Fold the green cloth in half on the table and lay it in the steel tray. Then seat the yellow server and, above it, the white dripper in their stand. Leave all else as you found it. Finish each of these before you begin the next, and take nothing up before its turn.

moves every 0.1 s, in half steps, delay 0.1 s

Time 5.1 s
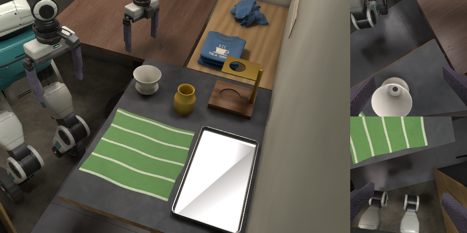C547 R427682444500600500434500425128e360627411 L480706540500600500566500575128e462633613

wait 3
L498500501498500501500
L497500502497500502500
L495500503497500502500e494512513
L493500504495500503500e492510513
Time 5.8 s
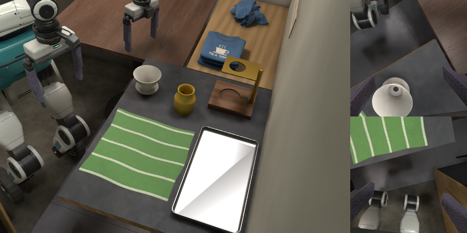C547 R427682444500600500434500425128e360627411 L480706540499600499566502575128e461635614

L491502504493500504500e491518516
L489502502493500504500e492524517
L487502499492502506500e493526514
L484502494490504507500e494532513
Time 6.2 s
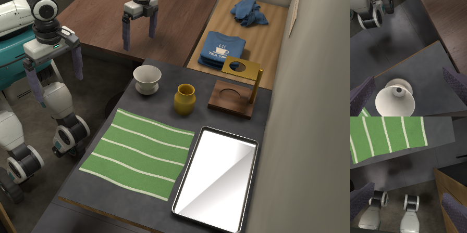C547 R427682444500600500434500425128e360627411 L478707541496600494566507575128e459639617

L479502490488506508500e497538509
L476504485488508508500e498540508
L474504479487510509500e501542504
L470502472487514509500e504546502
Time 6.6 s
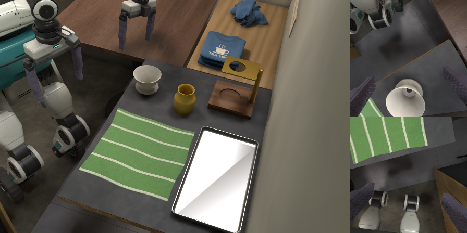C547 R427682444500600500434500425128e360627411 L474707539490598486568517571128e459647620

L466500467484518508500e508550494
L463498462484520508500e511550491
L460494457486522507500e517548482
L456490452486526504500e523544470
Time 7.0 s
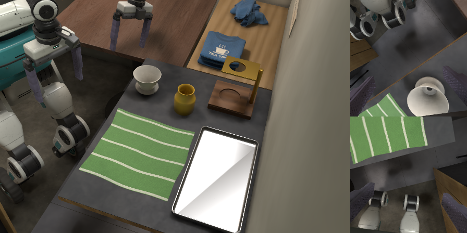C547 R427682444500600500434500425128e360627411 L466707532481595476575530559128e460658619

L453488452486530504500e526538463
L453484452485532503500e526536459
L451482451486534500500e528528452
L448482455489536498500e532518447
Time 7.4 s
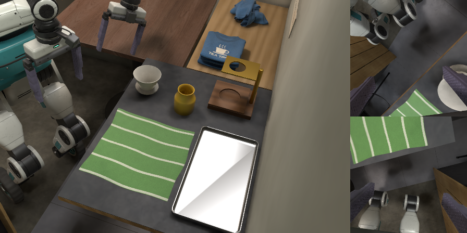C547 R427682444500600500434500425128e361627411 L456705521473592471585537537128e466667611

L452480460491538494500e533508442
L452478464493538493500e532498440
L453480469493538490500e530490440
L457482476497538488500e528482438
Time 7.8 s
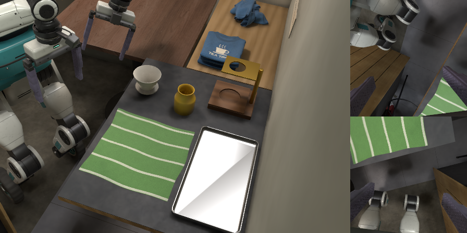C547 R427682444500600500434500425128e361627411 L445700512468591473593535508128e473670598

L462484482498538487500e525472440
L465486487499536484500e521466441
L470488491502534482500e520464443
L478490496504532481500e516462448
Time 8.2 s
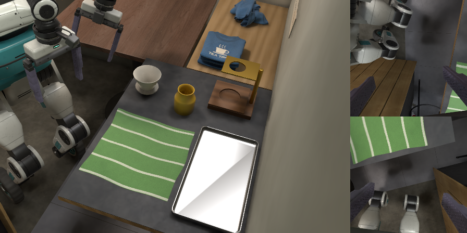C547 R427682444500600500434500425128e361627411 L436697507472594481595524480128e479664584

L482492498505530482500e511458452
L487492502505526482500e507456457
L492494503505522482500e503456465
L495496503505520482500e502458470
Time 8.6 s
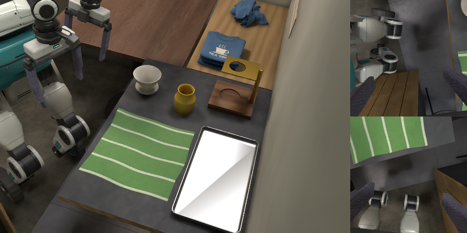C547 R427682444500600500434500425128e361627411 L432695507483598490590511459128e482655573

L497496507506518484500e498460472
L499496506506514487500
L501496504504512488500e496470479
L503498505505510489500
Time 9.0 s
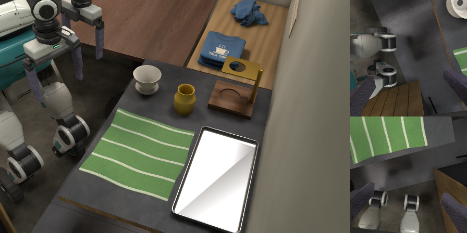C547 R427682444500600500434500425128e361627411 L431694508495600496585502447128e482646566

L502498503504506492500e497478488
L501498502502504496500
L501498502501502497500
hold
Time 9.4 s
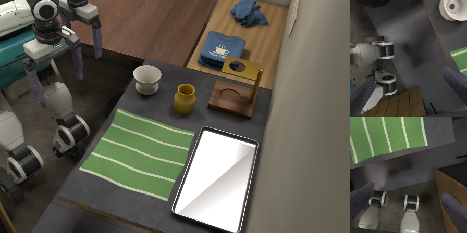C547 R427682444500600500434500425128e361627411 L432693509501600499582499442128e481641564

hold
hold
B506500505
B518500514
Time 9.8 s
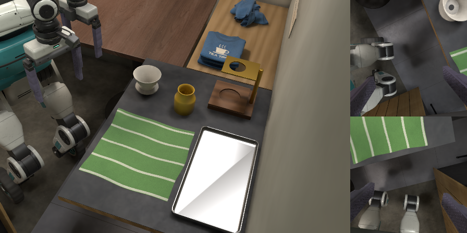C547 R427682444500600500434500425128e361627411 L432693509502600499582498442128e481641563

B532501525
B545501535
R504502499 B553502542
B557502545
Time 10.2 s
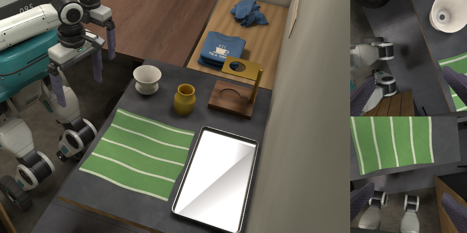C547 R446682440500600500441500419128e379627403 L446693506502600499586498450128e488641564

R501500502 B557502544
B553502541
B545502536
B534501527
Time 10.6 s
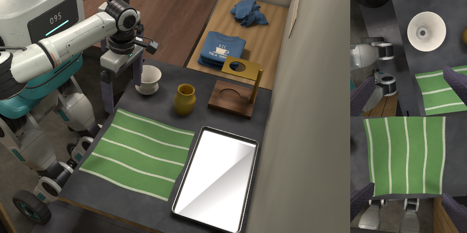C547 R477682438500600500452500412128e416627392 L468693503502600499592498462128e502641567

B520501516
R494498499
hold
hold
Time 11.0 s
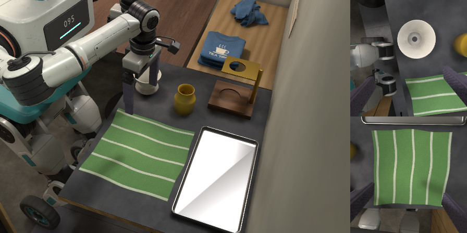C547 R486682439500600500456500410128e431627390 L474693503502600500594498466128e507641569

hold
hold
hold
R489514495500510500460 L497512492500500500460
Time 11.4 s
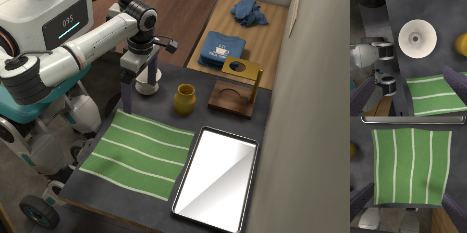C547 R486682439500600500456500410128e430627390 L474693503502600499594498466128e507641569

R478530488500524500460 L494526484500500500460
R463550481500538500460 L492540477500500500460
R453564476500548500500 L491548472
R446574473502554499500 L490556466500500500460
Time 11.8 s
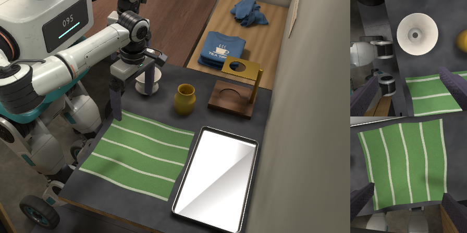C547 R480691436500600500437500422123e427629385 L473700499502600500594498466103e508644565

R442578471502558499460 L487562463500500500460
R442578471500560500460 L487564463497500499460
R443576473500562500460e452524467 L490562463497500499500
R445574472500562500500e451522470 L488562464
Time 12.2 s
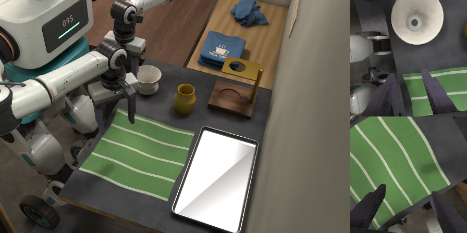C547 R467708429501600500409501458074e416636376 L470714491502600499594498466048e510651555

R445572472502560499500 L487562463
R443576473502560499500 L487562463
R442580471500560500500 L488560464
R447572475500554500500 L491552468
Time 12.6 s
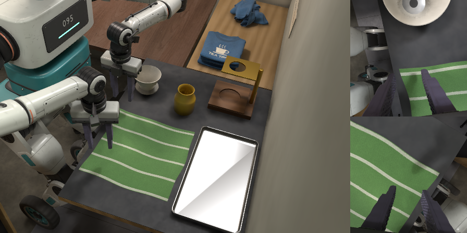C547 R455725423502600500400502503048e405643369 L467728483502600500594498465048e510659545

R457558478500544500500 L492542474
R470538484500530500500 L493530483
R482522491500518500500 L495520489
R492510496500510500500 L498510494
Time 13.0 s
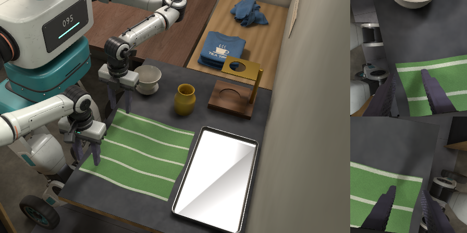C547 R446736419502600499405502532048e396650366 L466737478502600499594498466048e509665539

hold
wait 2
R500500500
R500502500
R499514498500498500500 L500512500
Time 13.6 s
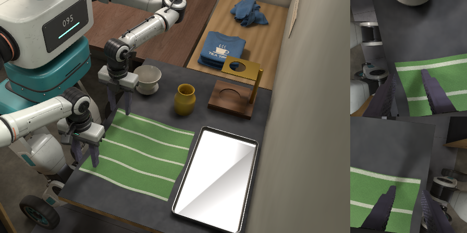C547 R446737418502600499406502535048e395651366 L466737477502600499594498466048e509665539

R499524498 L500524500e498506497
R501526497500498500500 L500526500
R499522498e507504503 L500520500
R500512500
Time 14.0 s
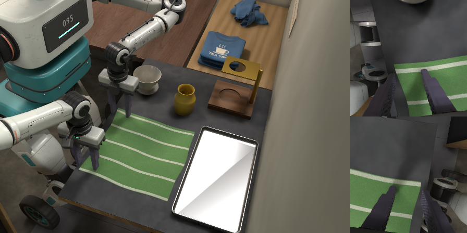C547 R445741418502600499406502534048e395653366 L466741477502600499594498465048e509667538

L500502500
R500504500501500502500
hold
hold
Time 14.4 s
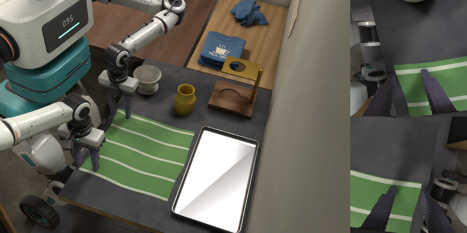C547 R445742418502600499406502533048e396652366 L466742477502600499594498466048e509667538

R501504502500500500460 L501504502500500500460
R502504503500500500460 L502504503500500500460
R501504502501500502460 L501504502501500502460
R500504500
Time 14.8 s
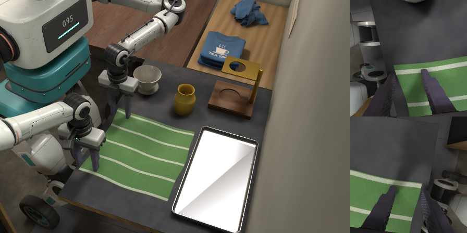C547 R445742418502600499406502533048e396652366 L466742477502600499594497466048e509667539

R501504502 L498504501501500502460
R498504504501500502490 L496504505
R492504503501500502494 L501504502
L500504500
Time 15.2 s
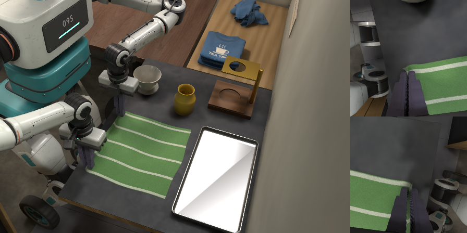C547 R446742418502600499406503533006e397652366 L466742477502600499594498466003e509667539

R494504499
R501504497501500502495
R499504498
hold
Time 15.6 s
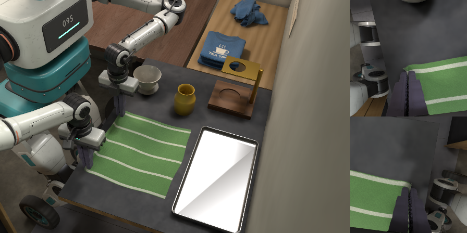C547 R445742418502600499406502533003e396652366 L466742477502600499594498466003e509667538

hold
hold
R506482498501498502500 L506482498501498502500
R516460494501496504500 L514460496502496503500
R529448490 L528448491501496502500
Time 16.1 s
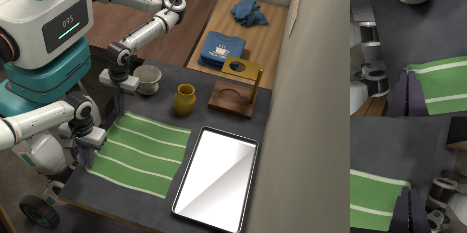C547 R446739418501600500405501532003e396652366 L467739477501600500594499467003e509667539

R542444487501498502500 L539444486
R552440485 L550442481501498502500
R563440480 L559442477
R575450476e538474513 L574450475
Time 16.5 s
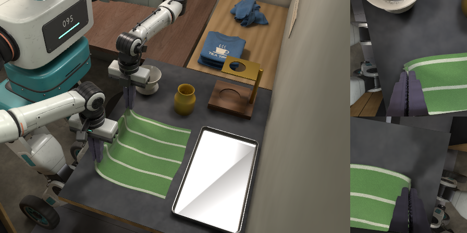C547 R456727415500600500405499531003e399646367 L476727474500600500595500468003e510660541

R585462472e549476520 L582462472
R591482471 L587482469
R593502470 L587502469
R588520470 L584518468e498500487
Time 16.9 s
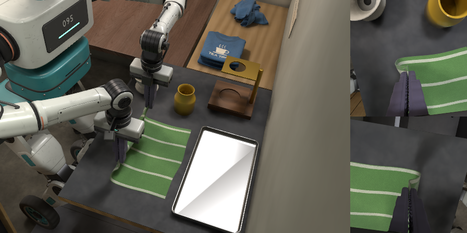C547 R476720409499600501405499531003e410642371 L495720467499600501595501468003e510655541

R580534473 L579532471
R574542475 L572540474
R568544476 L564542477
R559544480 L556542480
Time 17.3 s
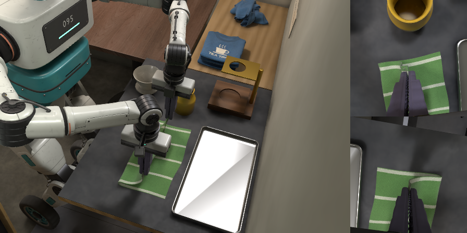C547 R493727403499600501405498531003e423647377 L512727461499600501595501469003e509657537

R549542484 L548540482
R541538485 L539536486
R533532488 L531528489
R517518493 L517516493
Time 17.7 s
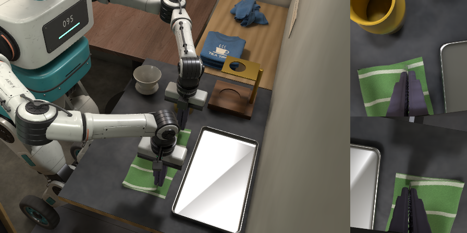C547 R504736400499600501405499531003e432653384 L522735458499600501595501468003e508662532

L505506497
hold
R500500500499500498500
hold
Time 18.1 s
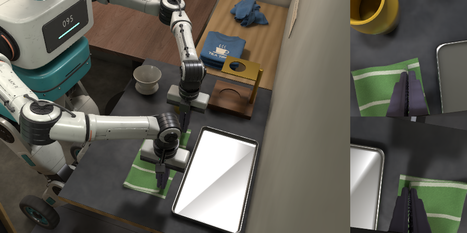C547 R505737399500600500405500531003e433654385 L523737457500600500595500468003e507663530

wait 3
R500500500500500500529 L501500502500500500529
R501500502
hold
R502498499 L500498500
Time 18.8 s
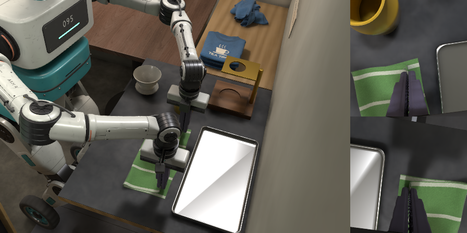C547 R505737399500600500405500531003e433654385 L523737457500600500595500468003e508663531

R508486497 L507484496
R512472497 L511470495
R492462506 L491460501
R464460514 L463462510e506476520
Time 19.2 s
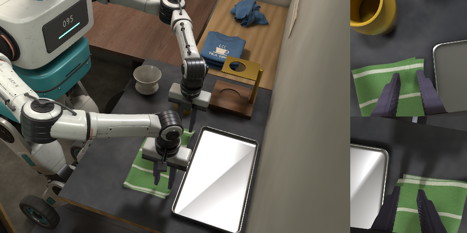C547 R507734399500600500405500531032e434653386 L524733457500600500595500468032e508661530

R435480524 L436482519e508486526
R416506532e446482459 L417506524e508500533
R411518535 L411518525
R414516533 L415518523
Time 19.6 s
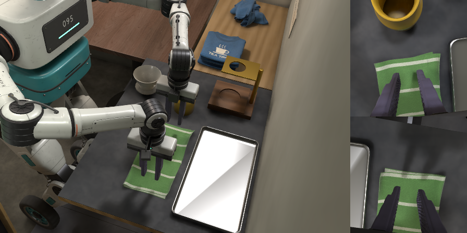C547 R494730404500600499405501531032e424648379 L512729460501600500595499468032e509659535

R433514525 L433516518
R458508516 L460510512
R481504508 L483506507
R494502502 L494502502
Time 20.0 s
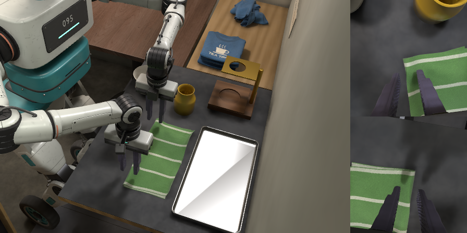C547 R479732409501600500405501531032e415648373 L497732464501600500595499469032e509661538

hold
hold
R504514492 L505514497
R507528486 L509530492
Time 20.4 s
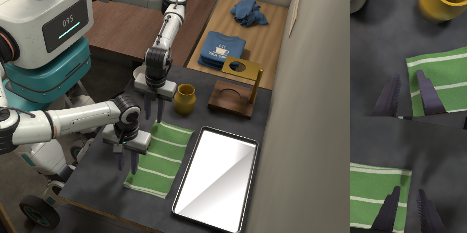C547 R478733409500600500405500531032e415648373 L496733464500600500595500469032e509661538

R507532486501500502500 L509534492
R505528489 L507528496
R501526494 L503524498
R501522497 L502520499
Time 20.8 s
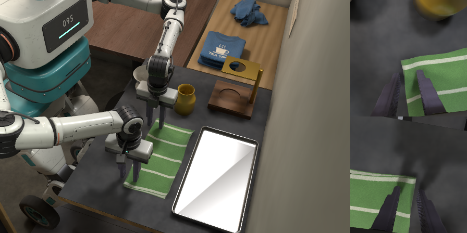C547 R480740407499600500405499531032e416651373 L498740463500600501595500469032e509665537

R500512500 L499512498
hold
L500500500
hold
R502500499500500500468 L503500501500500500468
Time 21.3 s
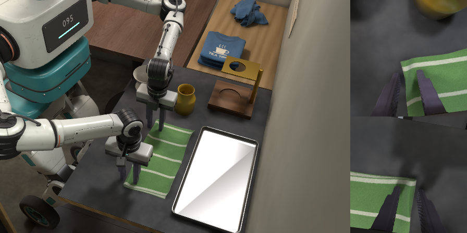C547 R480742406499600500405499531032e416652373 L498742463500600500595500468032e508666537

R511500498 L511500498
R519500497 L519500497
L514500496
R505500497
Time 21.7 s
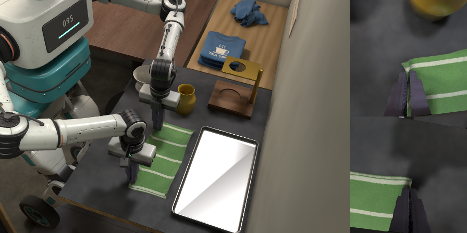C547 R482742406499600500405499531002e418653374 L501742463500600500595500469002e508666537

R502500499
R501502502 L501502502
hold
hold
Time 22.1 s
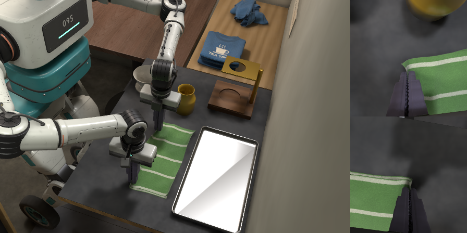C547 R482742406499600500405499531002e418653374 L501742462500600500595500468002e508666537

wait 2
R504478499499500498500 L504478499499498498500
R512454497498500494500 L511456498498498497500
R522436490497500492500 L522436490497500492500e504458499
R532428486496500491500e497460502 L533426485498500489500
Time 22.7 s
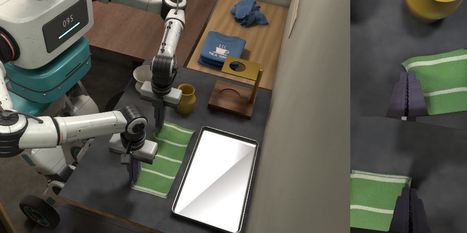C547 R484737406502600499405502531002e417651374 L502737462501600499595498469002e509664537

R543420481495500489500e501462504 L543420481497500488500
R552418477496500486500e502466506 L549418477496500486500
R564422470495500482500 L561422469495500482500
R574430463492500477500 L575430465492500477500
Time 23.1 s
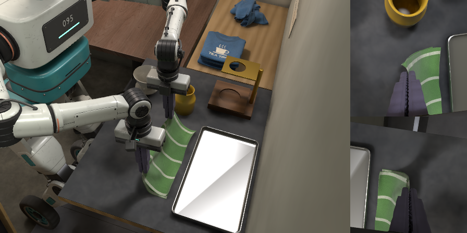C547 R493720402510599497405511531002e417643375 L511720458511599496595489469002e509653536

R583458462490502473500 L584458461490500473500
R588488463490502471500 L589490460490500471500
R587518464491500472500 L587518464491500472500
R582536467491500472500 L580536469491500472500
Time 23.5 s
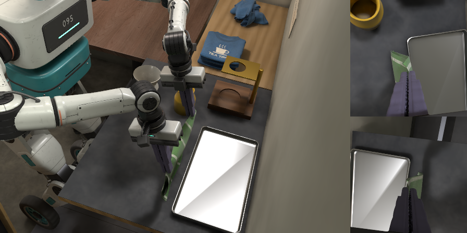C547 R511710394529595490410530530002e420641377 L529710450529595491591469471002e508649531

R575546472491500472500 L576544474491500472500e499524491
R568548476492500474500 L570548475491502475500e499524491
R565550478492498477500 L564550477492502477500
R563552480492500477500 L563552480492500477500
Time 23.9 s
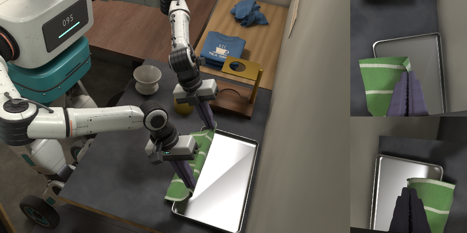C547 R528718387546587485417549528002e424648379 L546718444547587485583451473002e507653528

R559548480493500478500 L559550480493500478500
R554546483494500480500 L553546482492500481500
R551542483494500480500 L551542483493500483500
R548540485495500482500 L547540483493502483500
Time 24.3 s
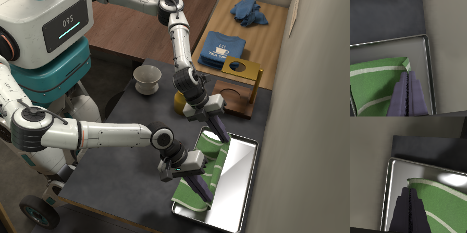C547 R541729383559578480426563524002e430657382 L559729439560578481574437476002e506661525

R542536487496500486500 L542536487494500484500
R534530490495500489500 L533530488495500489500
R520516494 L519516492
hold
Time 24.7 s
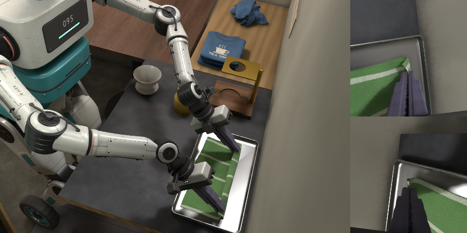C547 R550736379567570477433571522002e434664387 L569736436568570478567429478002e503668520

L501500502
R498502501
hold
hold
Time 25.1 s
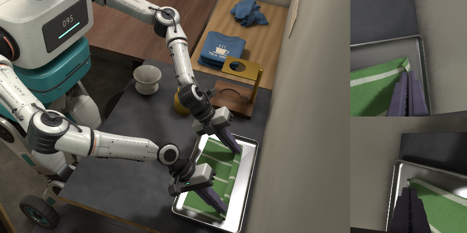C547 R551737379568570477434572522002e435665388 L570737436568570478566428479002e503668520

hold
hold
L500500500499500498500
hold
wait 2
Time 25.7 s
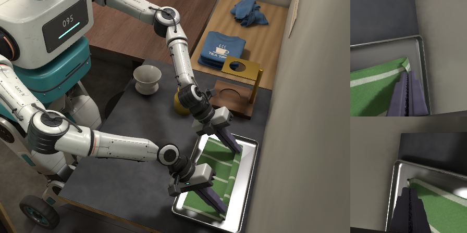C547 R551737379568570477434572522002e435665388 L570737436568569477566428479002e503668520

R500500500502500499523 L500500500500500500523
R501500502 L501500502
hold
R500498500 L499496498
